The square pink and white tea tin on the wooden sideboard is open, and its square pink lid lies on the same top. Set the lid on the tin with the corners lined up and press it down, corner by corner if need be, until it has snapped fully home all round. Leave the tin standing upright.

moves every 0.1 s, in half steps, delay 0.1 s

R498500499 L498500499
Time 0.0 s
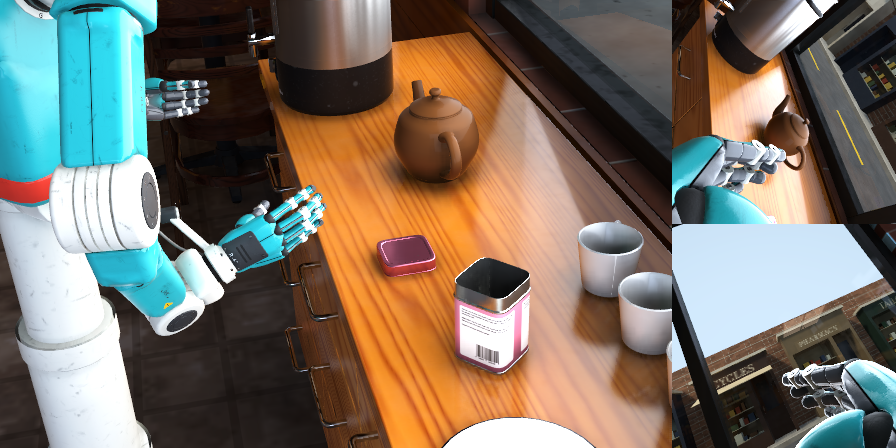C530 R478633490552486584573456447063t510492581i514569582m503570583r492570580l481569568e442606444 L446625555600492498495457410063t510508581i514431582m503430583r492430580l481431568e365617514

Rt500499500i500502500
Rt500495498i500507497m500504498r500502499
R497498501t499489494i500513493m500510495r500507496l500504498
Rt499486491i500516489m500515491r500511494l499508494
Rt500487490i500513490m500512492r500515490l498513489
Ri500510491m500509492
Ri500506494r500508494l499506493
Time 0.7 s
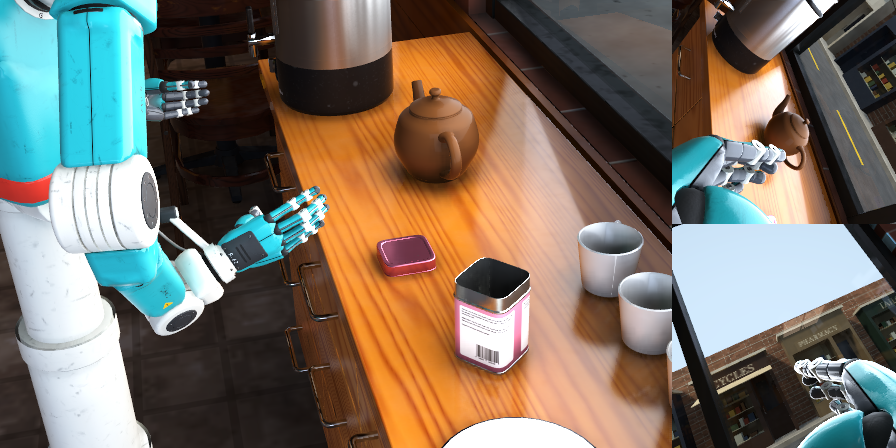C530 R478633490552486584573456447063t509479573i514583575m503583575r492581575l481575563e442605444 L446625555600492498495457410063t510508581i514431582m503430583r492430580l481431568e365617514

Ri500503496r500503497l500503496
Ri500502497l500503496
R499500502l500502497
R501502511500496500500i500502497l499502497
R502506526499488502500i500502497
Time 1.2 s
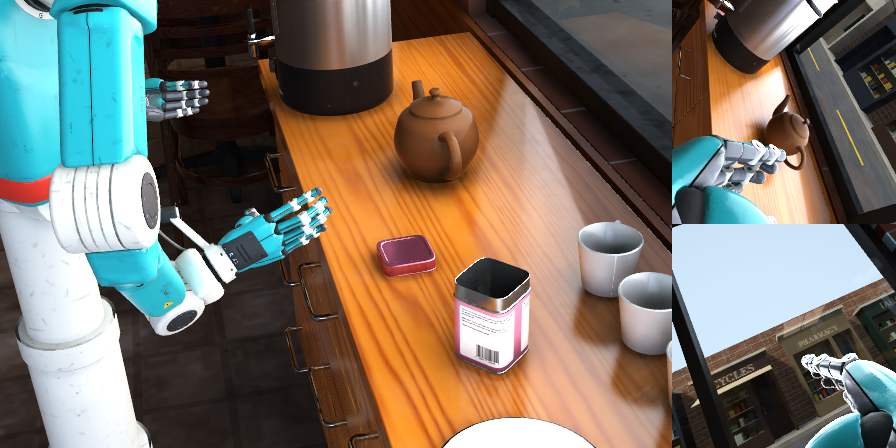C530 R478633491551486585573456448063t510475570i514587572m502588570r492588568l480582556e443606444 L446625555600492498495457410063t510508581i514431582m503430583r492430580l481431568e365617514

R506512548496480505500e505514516
R507518571494472506500i500502498e505520525
R508524590491464508500e511524533
R509528607487456508500e519528541
R509530620480452511500e523528549
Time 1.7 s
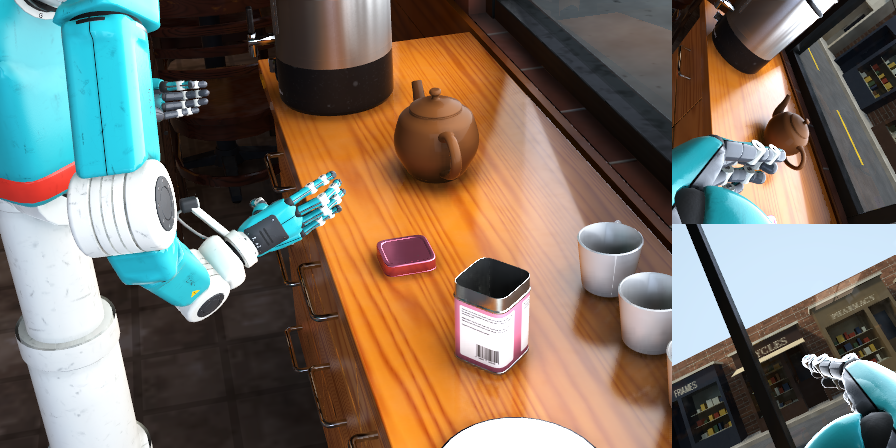C530 R479638508531492595585458469063t510475570i513587572m502588570r492588568l480582556e444610449 L446625555600492498495457410063t510508581i514431582m503430583r492430580l481431568e365617514

R508532628472452510500e525528556
R510536631466454508500e528526563
R515538628458458508500e533522569
R521536622450464507500i501501498e536514574
R531532610444474506500i501501498e537508576
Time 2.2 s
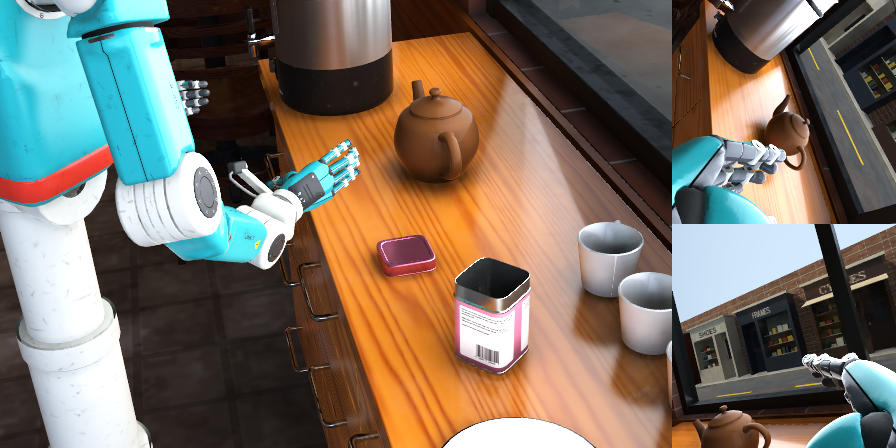C530 R482649545487527596592466522063t510475570i513588571m503588570r492588568l480582555e453617469 L446625556600492498495457410063t510508581i514431582m503430583r492430580l481431568e365617514

R541526597441484502500i500501498e537502576
R550518581441494501500i500502498
R558508564442504499500i500502497e533488575 L496498499
R560496548444512499500i500502497e532480571
R563484532449518497500i500502497e530476564
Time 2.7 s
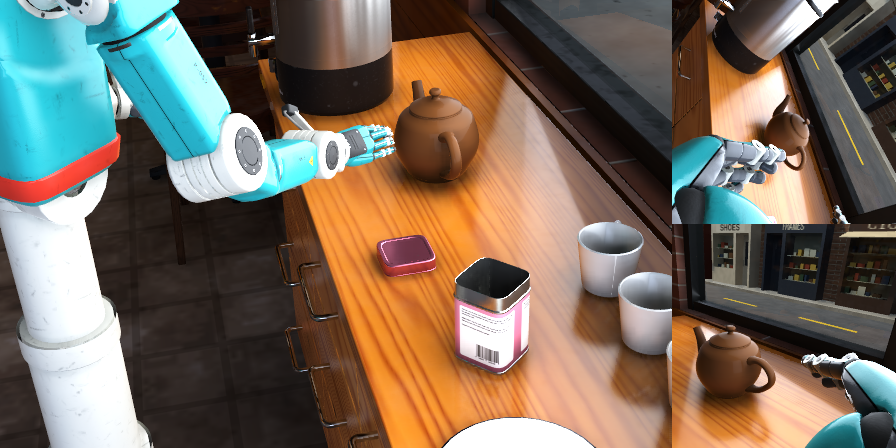C530 R495654563482567572591482538063t510475570i514587572m503588570r492588568l480582555e461617485 L446625556600492498495457410063t510508581i514431582m503430583r492430580l481431568e364617514

R559476518457522497500i500502497e524476558
R553472510463524497500l500501499e520476550
R543472503470524497500e518476543
R534472500476520497500i501502498
R522478496484514497500
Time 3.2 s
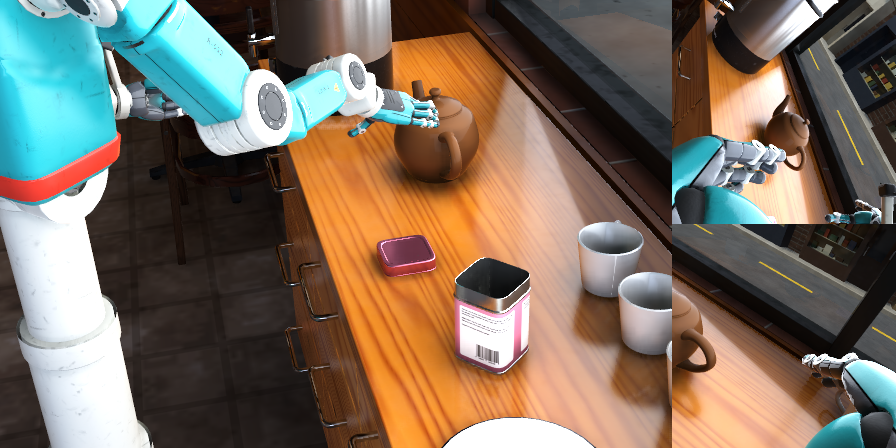C530 R510649567496588547597492524063t510475570i513587572m503588570r492588568l480583554e467611499 L446625556600492498495457410063t510508581i514431582m503430583r492430580l481431568e364617514

R511486497492508500500
hold
hold
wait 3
R495496496i500501498
Ri500501498
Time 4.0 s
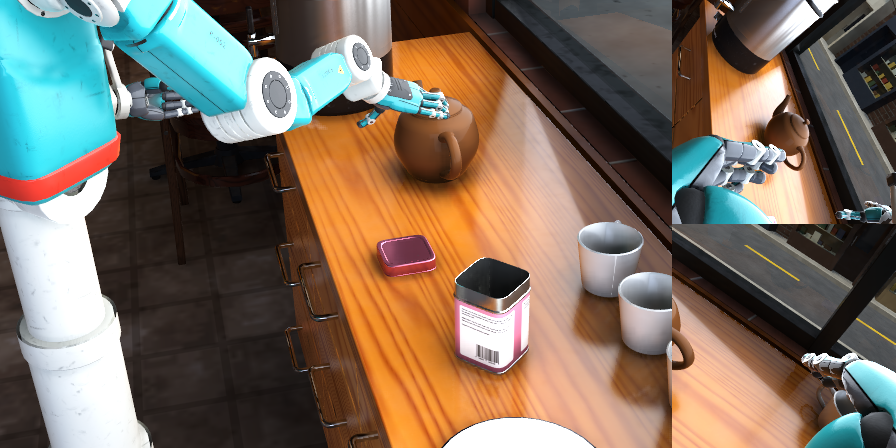C530 R512647567499591543598493519063t510475570i514588571m503588570r492588568l479583554e468608502 L446625556600492498495457410063t510508581i514431582m503430583r492430580l481431568e364617514

Ri500501498
Ri500502497
Ri500502497
Ri500502497
Ri500502497
Ri500502498
hold
hold
hold
Ri500502497
Ri500502498
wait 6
R496502499i500502498 L498502499
R496510499e494514506 L498512499e506514494
R499522497e491530508 L498524499e509528490
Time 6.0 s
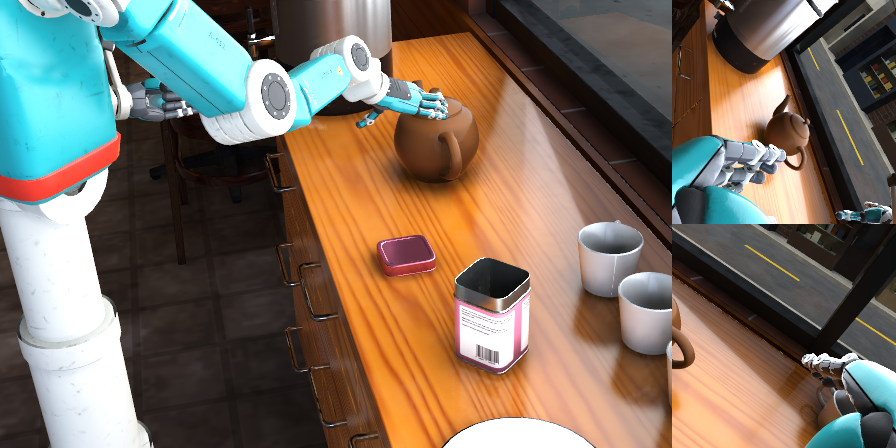C530 R512647566499591542598492519063t510475570i514587572m503588570r492588568l479583554e468609501 L446626556600492498495457410063t510508581i514431582m503430583r492430580l481431568e364617514

R499534497e491542508 L499536497e509540490
R496546499e491544510 L499544497e509542492
R496552499e490544512 L498552499e509542492
R499550497e493542510 L496550499e508542496
R497544497i500501498e496542507 L497546497e505542497
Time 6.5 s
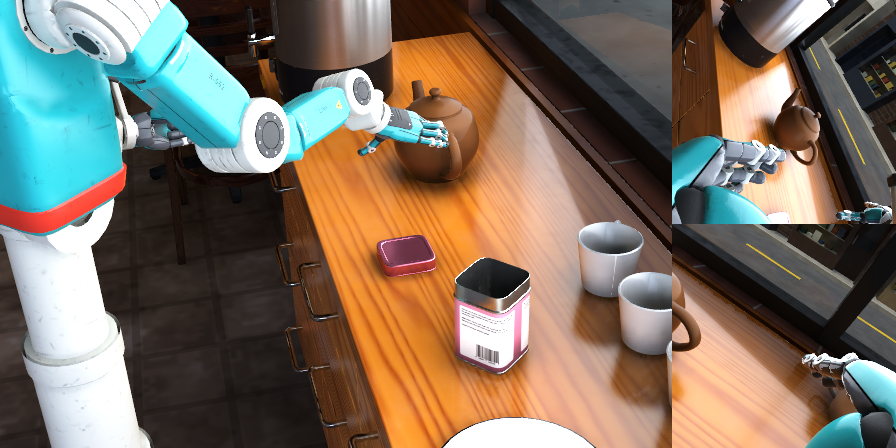C530 R512659566498590543598493519063t510475570i514588571m503588570r492588568l479583554e466619503 L446637556600492498495457410063t510508581i514431582m503430583r492430580l481431568e367626511

R496538499i500501498e499542504 L499538497e505542497
R498538499i500501498e498542506 L498538499e504542499
R498540499i500502497e498542508 L498540499e504542499
R496540499i500502497e496542505 L498542499e504542499
R497540497e496542505 L498542499e504542499
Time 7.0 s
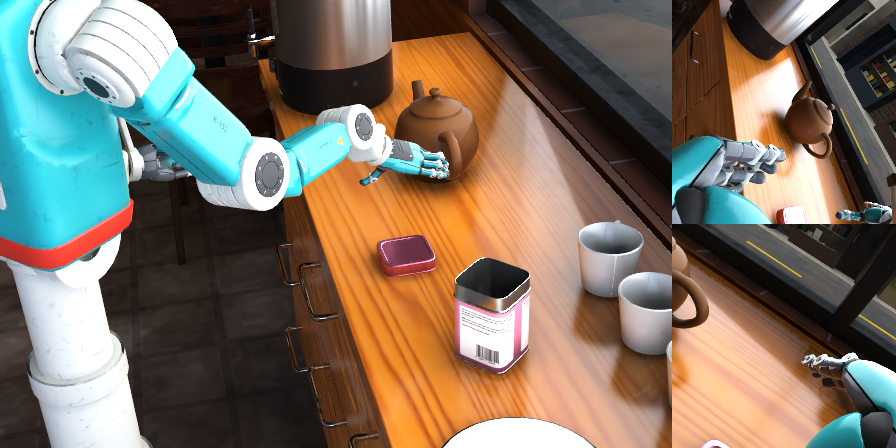C530 R512670567499590543598493519063t510475570i514587572m503588570r492588568l479583554e464631504 L446648556600492498495457410063t510508581i514431582m503430583r492430580l481431568e367637510

R499538497e498542506 L496538499e503542499
R499538497e498542506 L497540497e503542497
R498540499e498542506 L499542497e505542497
R498540499e496542505 L498540499e504542499
R498538499e496542507 L498540499e504542499
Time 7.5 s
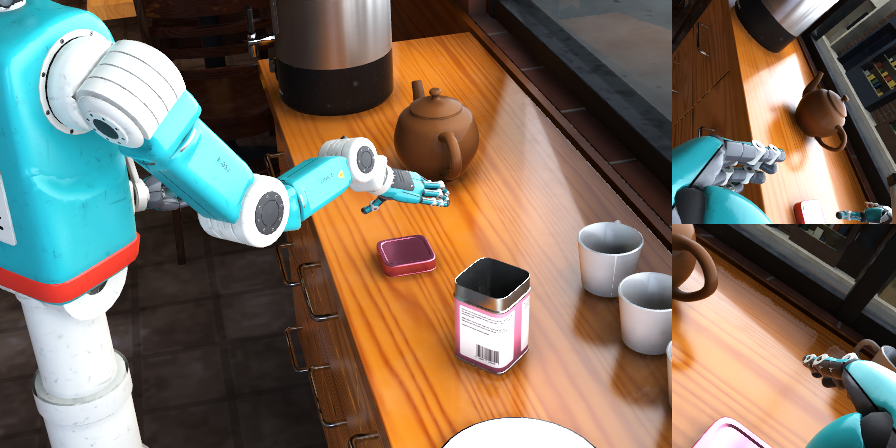C530 R512681566499591543598492519063t510475570i513587572m503588570r492588568l479583554e463642504 L446659556600492498495457410063t510508581i514431582m503430583r492430580l481431568e368648509

R497536497e494544506 L498540499e505542497
R497532497e494544505 L498532499e506540494
R498520499e496536505 L499520497e507534492
Re496518507 L499508497e506518494
Ri501501498
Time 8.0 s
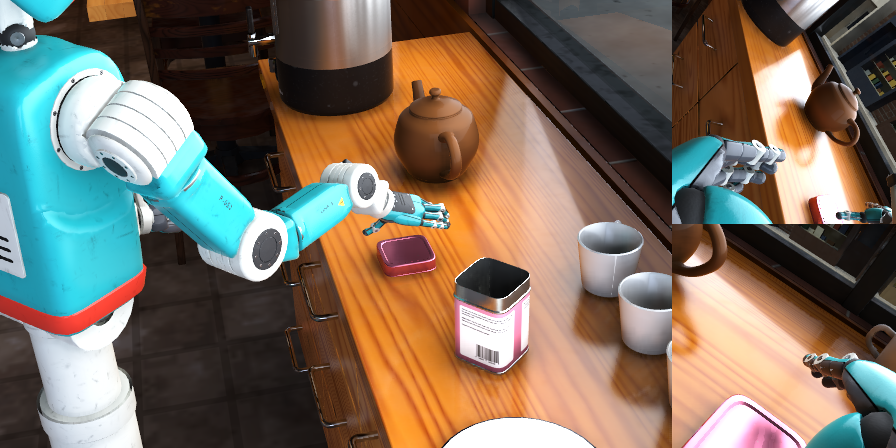C530 R512689566499590543598492519063t510475570i513588571m503588570r492588568l479583554e462654505 L446668556600492498495457410063t510508581i514431582m503430583r492430580l481431568e369658507

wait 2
Ri500501498
Ri500501498
Ri500502498
Ri500502497
R496506499i500502497
R496526499i500502497e510494501
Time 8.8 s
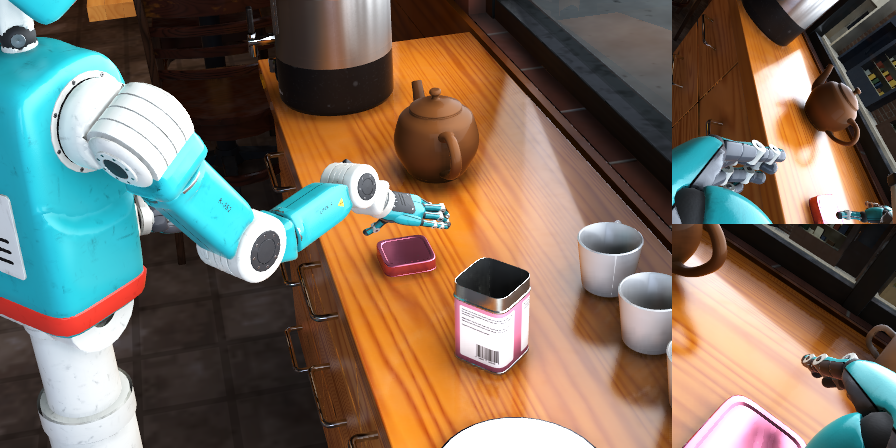C530 R512689566499590543598492519063t510475570i514587572m503588570r492588568l479583554e461654506 L446667556600492498495457410063t510508581i514431582m503430583r492430580l481431568e369658507

R498542499499502497500e515492505
R501544498
R499540497
R498530499i500502498
R496524499
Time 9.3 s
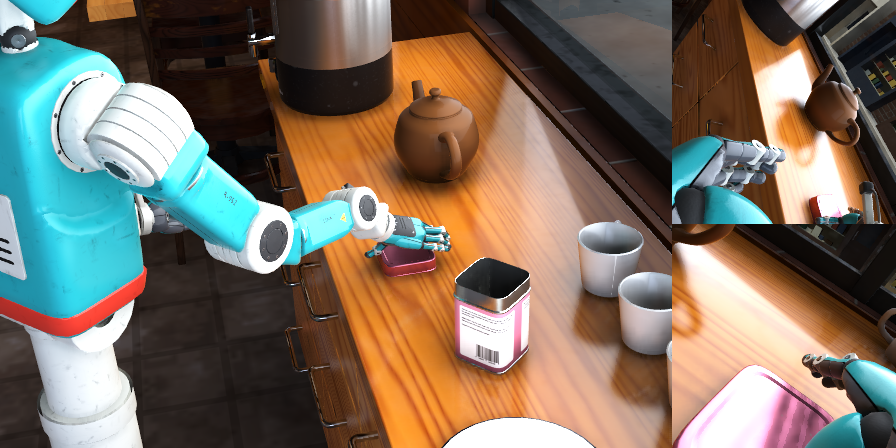C530 R512699567500591542598492518063t510475570i514587572m503588570r492588568l479583554e463653507 L446667556600492498495457410063t510508581i514431582m503430583r492430580l481431568e369658507

R497518497
R497512497
Ri500501497
Ri500501497
Ri500500498
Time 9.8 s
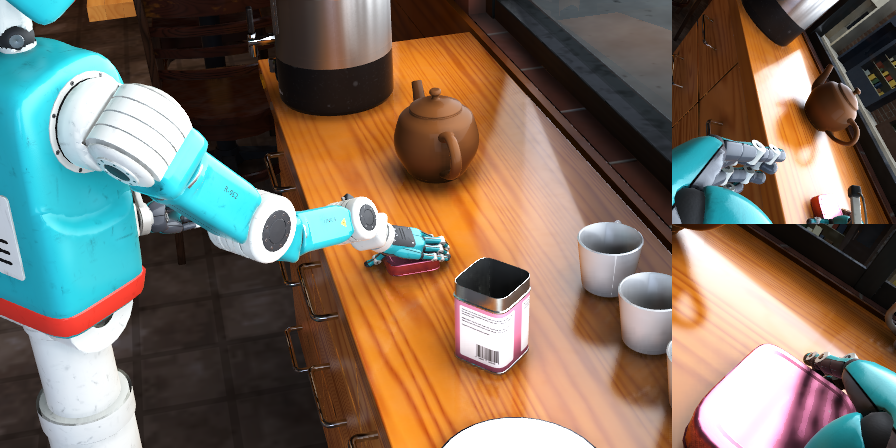C530 R512703567500591542598492519063t511475570i514588571m503588570r492588568l479584553e465650510 L446667556600492498495457410063t510508581i514431582m503430583r492430580l481431568e369658507

R499502497500500500500i500499500
Ri500499501
R499500497
R499502497t498501500l500499501
R499506497
R497508497
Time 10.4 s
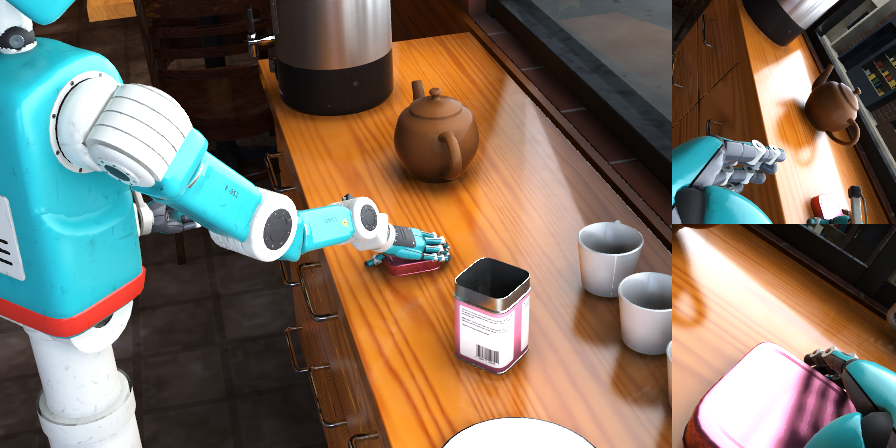C530 R512703567499591542598492519063t511475570i514588570m503588570r492588568l479584553e465650510 L446667556600492498495457410063t510508581i514431582m503430583r492430580l481431568e369658507

Rt497501500l500499502
hold
hold
R499492497t497501501i500490507m500491507r500490508l501499502
R499482497i500488509m500488509r500488509
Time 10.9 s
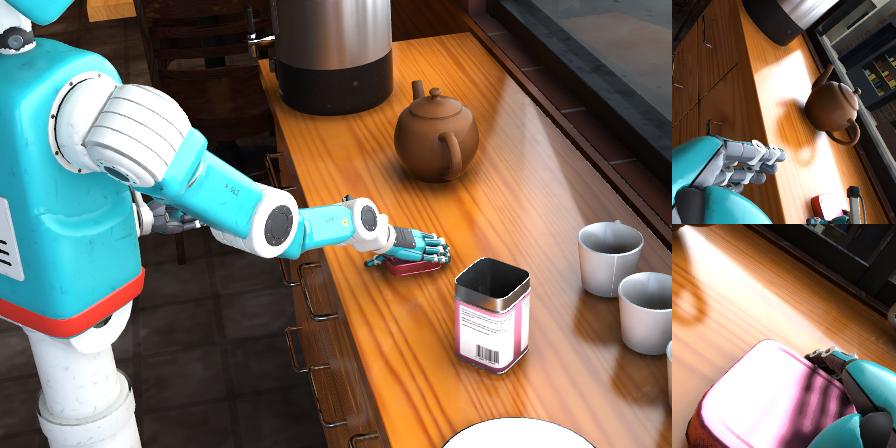C530 R512703567499591542598493519063t512475569i514587570m503587570r492588568l479584553e465649511 L446667556600492498495457410063t510508581i514431582m503430583r492430580l481431568e369658507

R499484497i500488508m500489508r500491507
R497490497t500503503i500502499m500499501r500499500
Rt501508506i500503497m500503497r500501499l500499501
Ri500504497m500504497r500498501
Rt500508505i500495502m500499500r500499500
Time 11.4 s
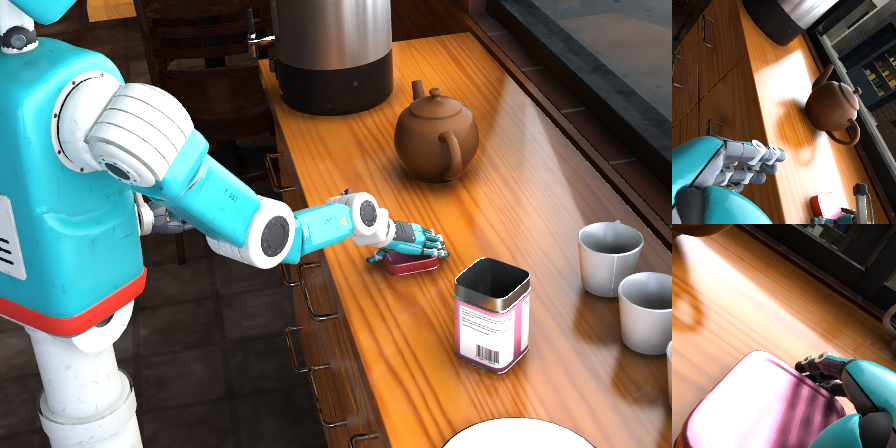C530 R512701567500591542598492519063t511479573i514581575m503580576r492580574l480582555e464652508 L446668556600492498495457410063t510508581i514431582m503430583r492430580l481431568e369658507

Rt499507504r500499501
Rr500498501l500501499
Rt499506503m500497501
Rt499506503i500495503r500497501
Rt499507503i500493503m500496501
Rt500507503i499492504m500495502r500496502l500499501
Rt500509504i499491504m500494502
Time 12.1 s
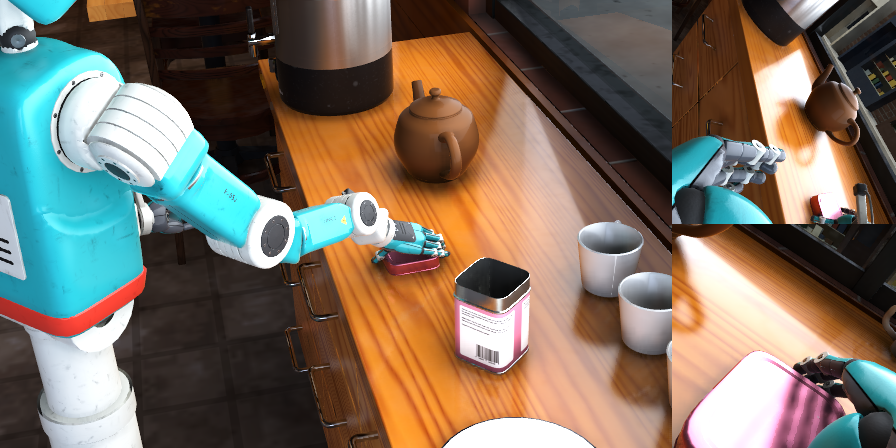C530 R512701567500591542598492518063t511486577i514578576m503579577r492579575l480583554e464652508 L446668556600492498495457410063t510508581i514431582m503430583r492430580l481431568e369658507

R497500497
Rt499509504i499491504m500494502r500496502
Rt499509503l500501499
Rt498509503m500494502
hold
Rt498509503i500490503m500493502r501496502
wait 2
Ri499492503r500495502l500499501
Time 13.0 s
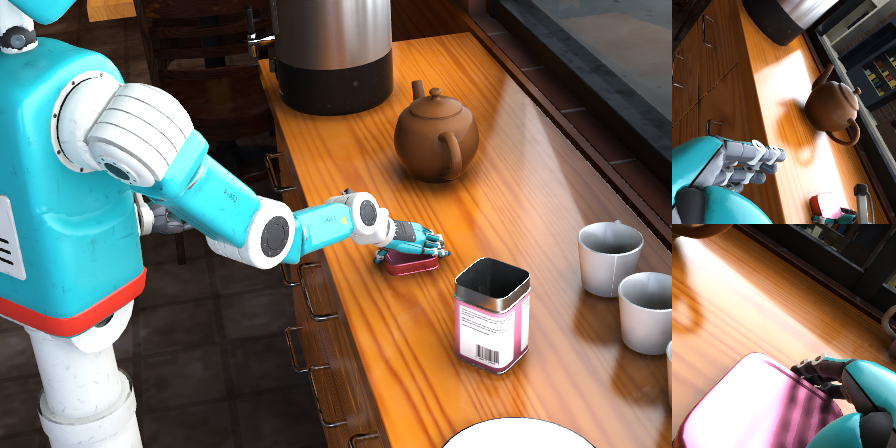C530 R512700567500591542598491518063t511487578i514576578m503577578r492577576l480583554e464652508 L446668556600492498495457410063t510508581i514431582m503430583r492430580l481431568e369658507

hold
R496496499
R497490497t500509503
R497478497
R497464495500504500500
R500450492501512498500t501511503m500496501l500501499e500508481
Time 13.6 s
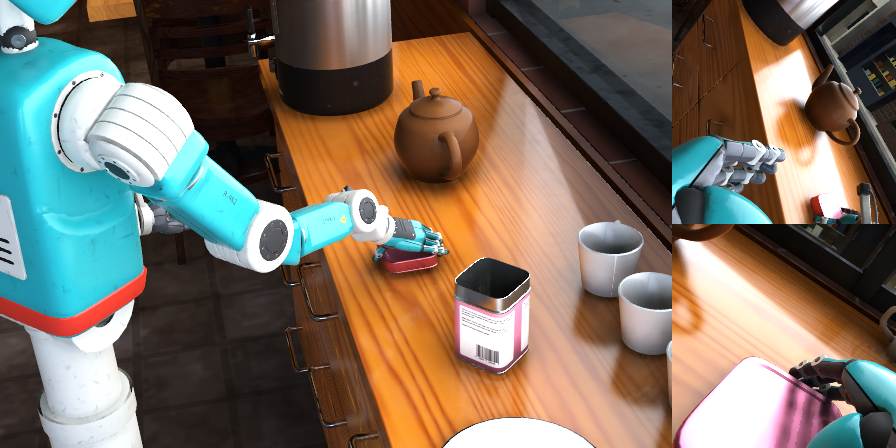C530 R512698567500591542598492518063t511486578i514575579m502575579r492576577l480582555e463653507 L446668556600492498495457410063t510508581i514431582m503430583r492430580l481431568e369658507

R502438486503520497500e508508475
R506428475503528497500e513506471
R509422463503532497500t499511504m500495502r500496502e520504469
R515424452502534494500e523502467
R518432441502534494500e515502471
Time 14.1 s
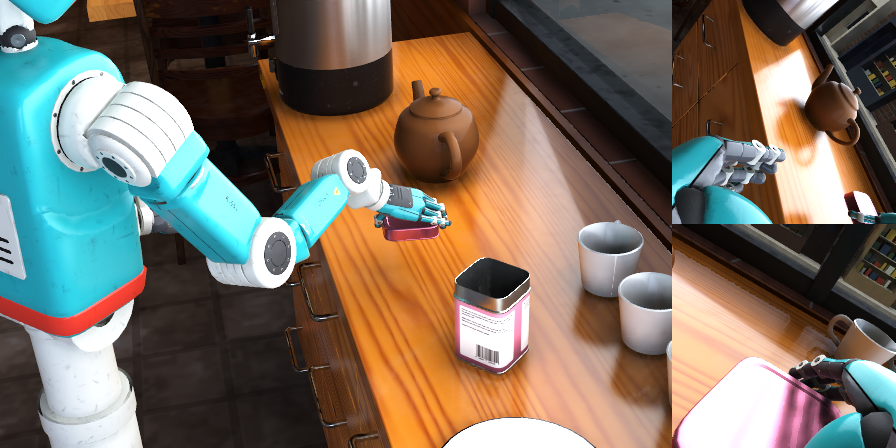C530 R514682562510590543599489499063t512487578i514575579m502575579r492575577l480583554e465655500 L446668556600492498495457410063t510508581i514431582m503430583r492430580l481431568e369658507

R521442431504536495500t499512504i499493503m501495501r501495502l500499501
R526452424504536495500
R527464418502534494500
R529472415502534494500
R529482415502536494500t498513504i500494502r501494502l500501499
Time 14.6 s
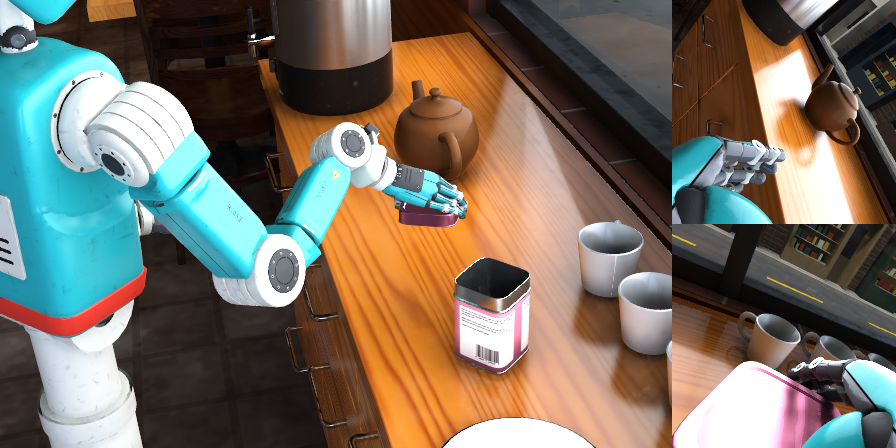C530 R521668543528588539593485468063t511487578i514574580m502575580r491575578l480582555e467656492 L446668556600492498495457410063t510508581i514431582m503430583r492430580l481431568e369658507

R529490413502536494500
R529498415502534494500
R527504418502534494500e501500469
R524508428501526496500
R521510439501518498500
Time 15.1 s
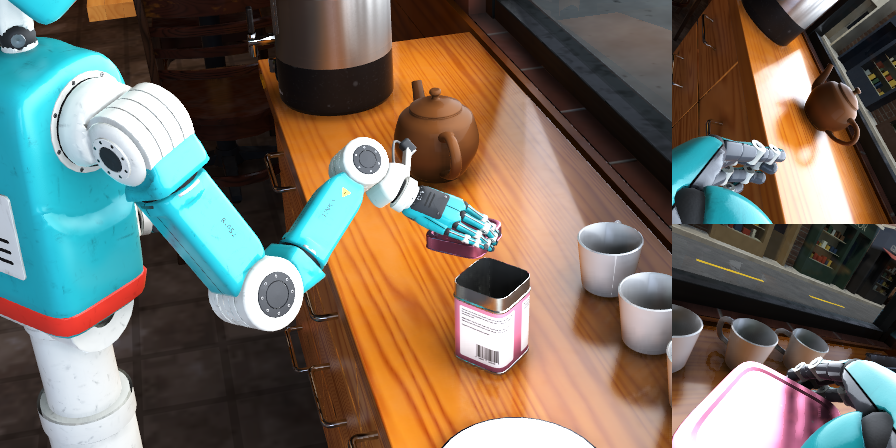C530 R529666521543585530578482440063t510487578i514573580m502575580r492575578l480583554e466657483 L446667556600492498495457410063t510508581i514431582m503430583r492430580l481431568e369658507

R515510452i499495501l500499501
R509510465
R504506480
hold
hold
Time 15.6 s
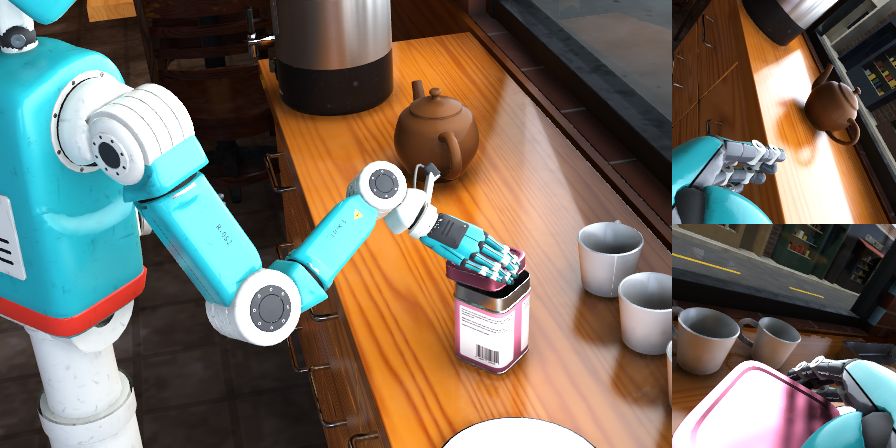C530 R534669509546585526573482434063t511487578i514574579m502575580r492575578l480582555e466657477 L446667556600492498495457410063t510508581i514431582m503430583r492430580l481431568e369658507

hold
Rt500513504r500493502l500501499
R496498499501500498500
R497496497505500489500
R497494495512500483500
R497500497509500486500
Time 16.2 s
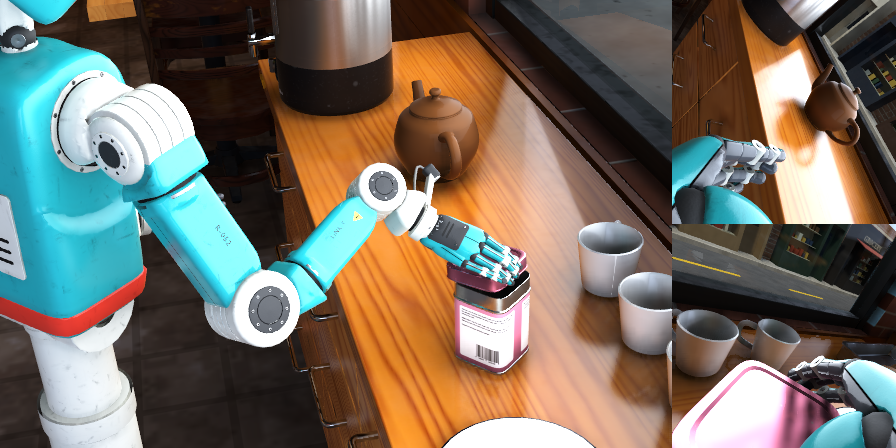C530 R534669509548583527572480433063t511487578i514573579m502575580r491574578l480583554e465657477 L446668556600492498495457410063t510508581i514431582m503430583r492430580l481431568e369658507

R496510499504500493500
R498514499
R498512499
R501506504
R505502510
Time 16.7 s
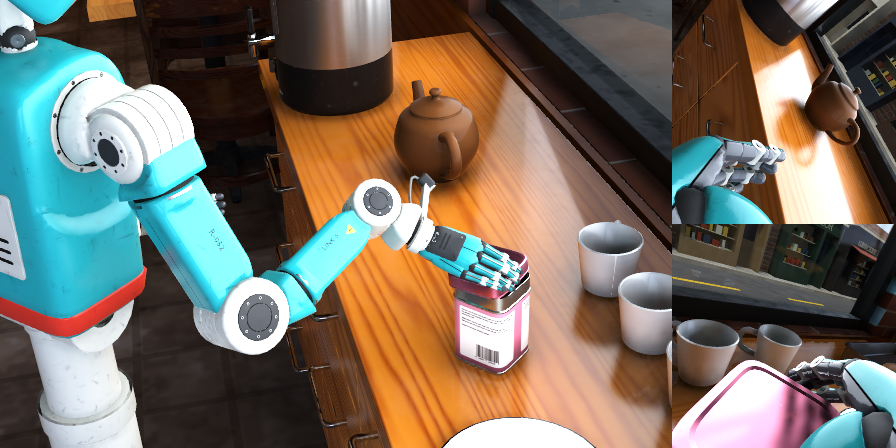C530 R534671509553579531571479433063t512486578i514574579m502575580r491574578l480583554e463658475 L446668556600492498495457410063t510508581i514431582m503430583r492430580l481431568e369658507

R506500506t498514504i499496502r501494502l500499501
R504498499
R504498493
R505498491
R504502493500500508500
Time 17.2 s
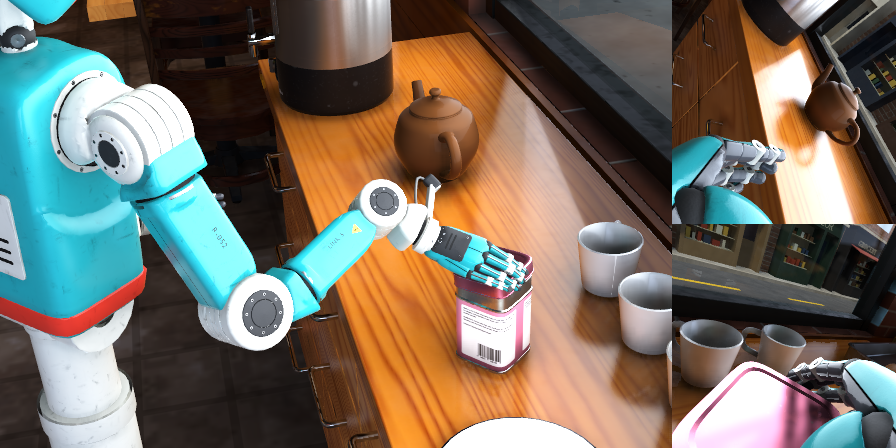C530 R536671510553579531571479433063t511487578i513574580m502575580r491574578l480582555e464658477 L446668556600492498495457410063t510508581i514431582m503430583r492430580l481431568e369658507

R503506497499500516500t498513504i500496501l500501499
R500508500498500518500
R499510502498500518500
R498512499500500513500r501493502
R496510499m501495501
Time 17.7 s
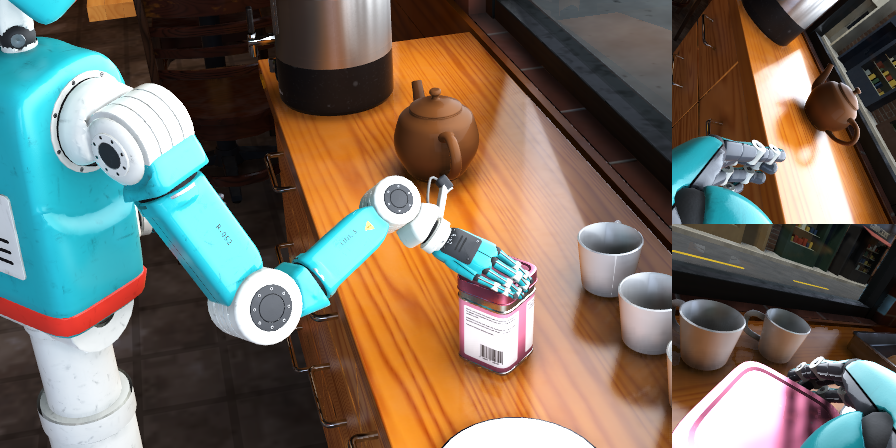C530 R537674509543585530573487433063t510487578i514574579m502575580r491574578l480583554e467657478 L446668556600492498495457410063t510508581i514431582m503430583r492430580l481431568e369658507

R494506498l500499501
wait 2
R497502501
Rt498511503i499497501m500496501r500494502
Rt499504501i500499500m500499500r500498501
Rt500499499i500501499m500501499r500501500
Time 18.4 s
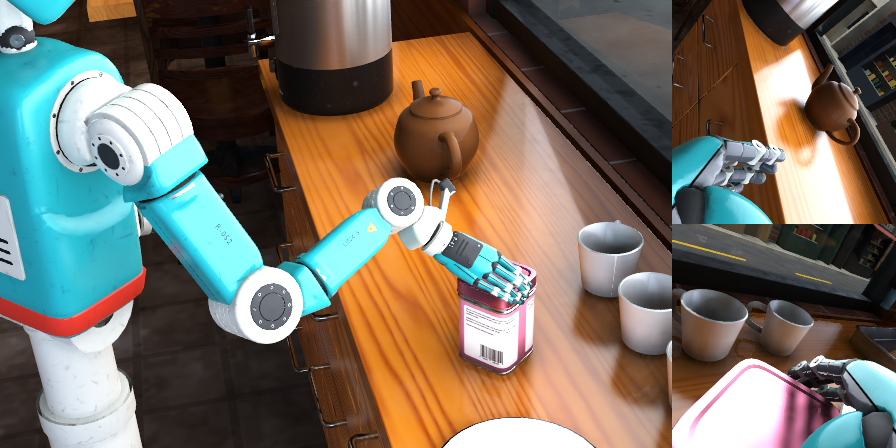C530 R537675509541586531573489433063t512487578i514575579m503575580r492575578l480582555e467657478 L446668556600492498495457410063t510508581i514431582m503430583r492430580l481431568e369658507

Rt499496498i500503498m500503498r500503498
Rt500495497i500505497m500505497r500504497
Rt499496498
Rt498497498l500500501
Rt499498498l501497503
Rl501496505
